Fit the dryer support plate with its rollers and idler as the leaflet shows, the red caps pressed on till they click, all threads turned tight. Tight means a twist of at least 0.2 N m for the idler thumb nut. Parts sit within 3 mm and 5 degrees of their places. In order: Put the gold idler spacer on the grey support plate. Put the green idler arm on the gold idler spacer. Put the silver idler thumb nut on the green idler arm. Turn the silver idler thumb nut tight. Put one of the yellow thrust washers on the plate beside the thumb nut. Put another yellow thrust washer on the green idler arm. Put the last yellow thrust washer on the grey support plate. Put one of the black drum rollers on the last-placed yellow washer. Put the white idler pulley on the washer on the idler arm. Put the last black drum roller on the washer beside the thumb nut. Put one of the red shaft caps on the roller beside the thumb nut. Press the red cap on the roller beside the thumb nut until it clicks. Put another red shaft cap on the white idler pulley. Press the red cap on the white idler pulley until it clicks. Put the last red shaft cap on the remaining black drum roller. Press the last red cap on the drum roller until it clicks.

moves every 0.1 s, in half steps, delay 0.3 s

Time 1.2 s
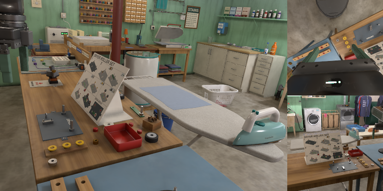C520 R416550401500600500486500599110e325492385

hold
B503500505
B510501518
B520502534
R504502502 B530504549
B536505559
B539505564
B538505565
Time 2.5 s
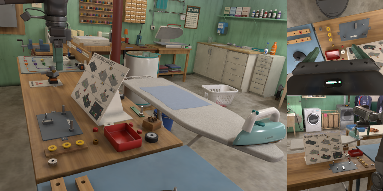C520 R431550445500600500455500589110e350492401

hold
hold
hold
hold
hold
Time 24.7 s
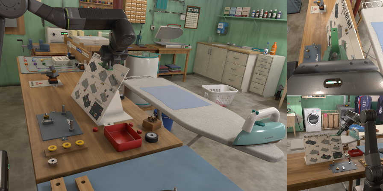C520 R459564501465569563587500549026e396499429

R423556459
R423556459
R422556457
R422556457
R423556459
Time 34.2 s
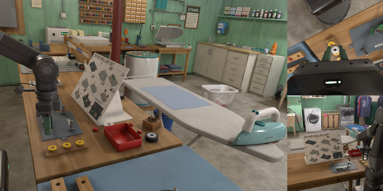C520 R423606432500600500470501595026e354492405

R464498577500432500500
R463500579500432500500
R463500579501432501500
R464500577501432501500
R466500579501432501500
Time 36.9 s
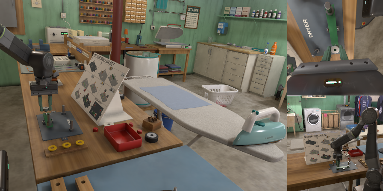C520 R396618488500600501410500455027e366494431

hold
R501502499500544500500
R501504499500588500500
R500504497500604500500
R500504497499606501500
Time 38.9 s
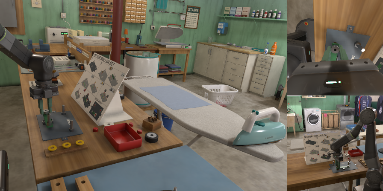C520 R396620488500600500584500554026e366494432

R500502500500522500500
hold
hold
R500502500500500500511
hold
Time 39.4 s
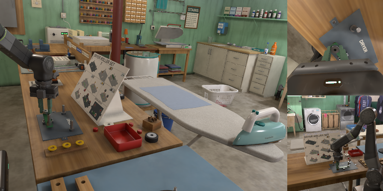C520 R396620488500600500600500499026e366494432

hold
hold
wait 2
R501500499500492500500
R501500499500454500500
R499498499500414500500
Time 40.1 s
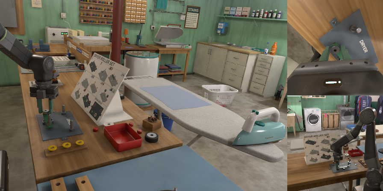C520 R396620489500600500600500499037e366494432

R499498499500396500500
R500500497500392500500
R501500499500390500500
R500498500500390500500
R500498500500392500500
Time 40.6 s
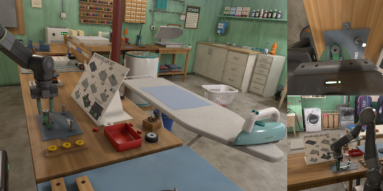C520 R396620489500600500573500568037e366494432

R500500497500392500500
R500500497500392500500
R501498499500392500500
R500498500500392500500
R500500500500392500500
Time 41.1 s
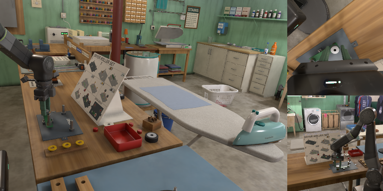C520 R396620488500600500477500597037e366494432

R500500497500392500500
R500498497500392500500
R501498499500392500500
R500500500501390499500
R499500499501390499500
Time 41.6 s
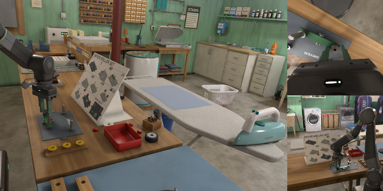C520 R396620488500600500405500530037e366494432

R500498497500392500500
R501498499500392500500
R501500499500392500500
R500500500500392497500
R500500500501392499500
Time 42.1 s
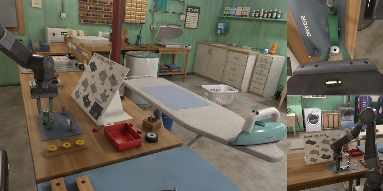C520 R396620488500600501426500433037e366494432

R500498497500392500500
R500498497500392500500
R499498499500392500500
R500500500500392500500
R501500499501390499500
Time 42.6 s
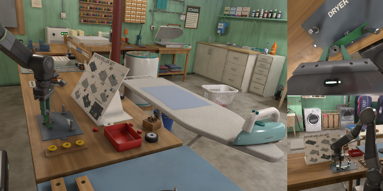C520 R396620488500600500521500402037e366494432

R501500499501398499500
R500498497500438500500
R500498500500480500500
hold
R500500497500500500463
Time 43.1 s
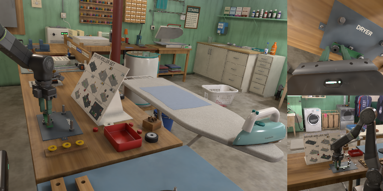C520 R396619488500600500589500455037e366494432

R500500497
hold
hold
R500500500500508500500
R500500500500546500500
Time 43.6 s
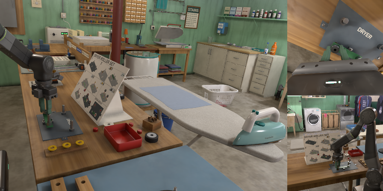C520 R396619488500600500590500456027e366494432

R500500500500588500500
R500500500500606500500
R500500500500608500500
R500500500501608501500
R500500500501608501500
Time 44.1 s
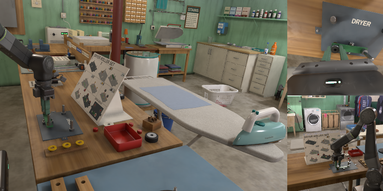C520 R396620488500600500553500415027e366494432

R500500500500608500500
R500500500500608500500
R500500500501608501500
R500500500501610501500
R500500500500610500500
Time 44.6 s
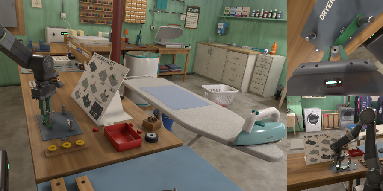C520 R396620488500600500454500411027e366494432

R500500500500608500500
R500500500501608501500
R500500500501608501500
R500500500500608500500
R500500500500608500500
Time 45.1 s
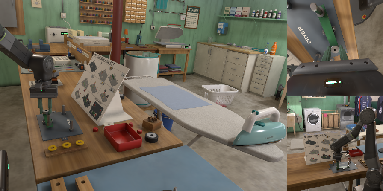C520 R396620488500600500400500495027e366494432

R500500500501610501500
R500500500501610501500
R500500500501608501500
R500500500501608501500
R500500500501608501500
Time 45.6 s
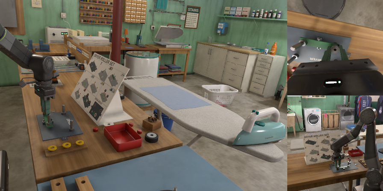C520 R396620488500600500446500584027e366494432

R500500500500608500500
R500500500500610500500
R500500500501610501500
R501500499501608501500
R501500499500608500500
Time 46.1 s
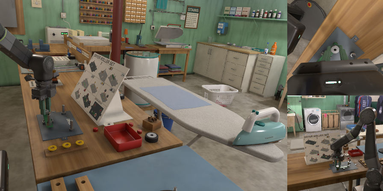C520 R396620488500600500545500589027e366494432

R501500499500608500500
R500500500500600500500
R500500500500562500500
R500500500500522500500
hold
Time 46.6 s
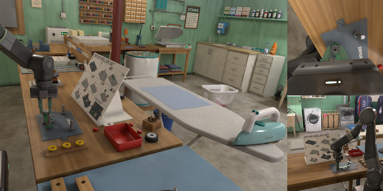C520 R396620488500600500600500509027e366494432

hold
R501500499500500500511
hold
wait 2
R499498499500492500500
R499498499500454500500
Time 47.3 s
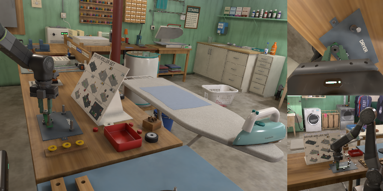C520 R396620488500600500600500499038e366494432

R500500500500412500500
R501500499500394500500
R501500499501392499500
R500500497501392499500
R499498499500392500500
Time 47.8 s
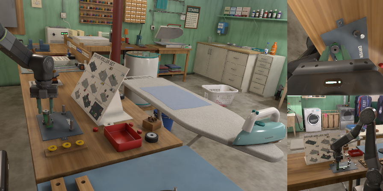C520 R396620489500600500590500543038e366494432

R500498500500392500500
R501500499500392500500
R500500497500392500500
R499500499500392500500
R500500500499392499500
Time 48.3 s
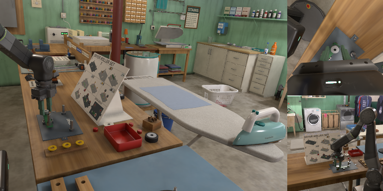C520 R396620489500600501508499600038e366494432

R501500499499392499500
R501498499500392500500
R500498497500392500500
R499500499500390500500
R500500500500390500500
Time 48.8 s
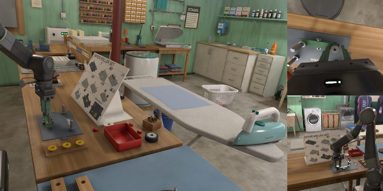C520 R396620488500600500418500558038e366494432

R500500500500392500500
R500500497500392500500
R500498497501392499500
R501498499501392499500
R500500500500392500500
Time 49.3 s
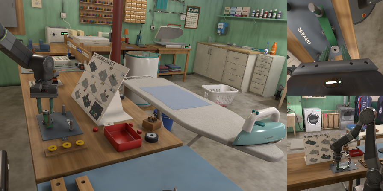C520 R396620489500600500409500459038e366494432

R500500500500392500500
R501500499500392500500
R500498497500392500500
R499498499500392500500
R500500500501392499500
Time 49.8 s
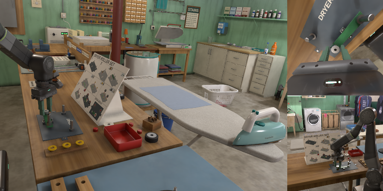C520 R396620489500600500490500401038e366494432

R501500499501392499500
R500500497500398500500
R500500497500438500500
R500500500500480500500
R500498500
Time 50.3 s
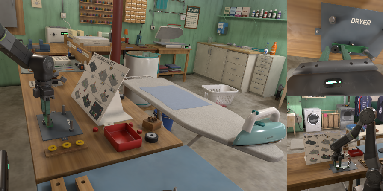C520 R396620488500600500580500440038e366494432

R500498500500500500463
hold
R500500497
hold
hold
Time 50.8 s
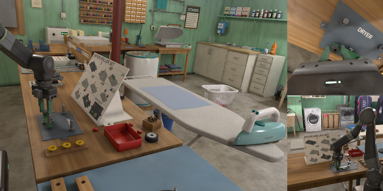C520 R396620489500600500590500456038e366494432

hold
R500498500500508500500
R500500500500546500500
R500500500500586500500
R500500500500604500500
